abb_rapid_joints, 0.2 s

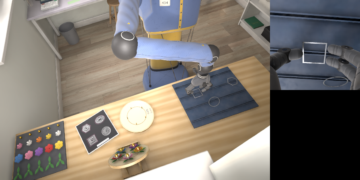R joints 97 10 -111 110 -69 0 85, 607 95 811, -1 -1 -100, -23 97 0, 52, tips 0 -38 161, 15 37 163, -15 36 163. Torso joints 661. Base. Camera 1193 -225 1848, -53 -7 -84, 7 99 -13
MoveAbsJ [97.4,10.1,-111.2,110.2,-69.2,0.3,85.4], vmax, fine, tool0;
g_MoveTo 52.3;
Set_thumb [0.0,-38.3,161.3];
Set_index [15.2,36.6,162.9];
Set_middle [-15.2,36.4,162.8];
Set_torso [661.1];
Set_base [0.0,0.0,0.0];

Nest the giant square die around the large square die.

MoveAbsJ [96.9,10.1,-111.5,109.9,-69.0,-0.1,84.6], vmax, fine, tool0;
g_MoveTo 52.4;
Set_thumb [0.0,-38.3,161.4];
Set_middle [-15.2,36.1,163.0];
